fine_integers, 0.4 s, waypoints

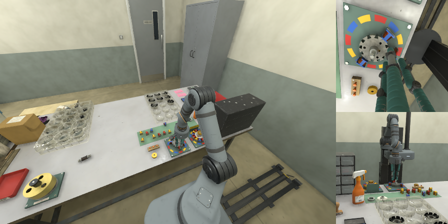R 452 -132 69, 0 0 -100, -53 -85 -1, 31. Base. Camera 19 137 820, 71 -28 -64, -37 -93 0
45164,-13221,6917,-30166,8578,-28,3055,0,0,0

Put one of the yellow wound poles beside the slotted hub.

49246,-7893,9828,-30014,9299,-17,3553,-1,1,1
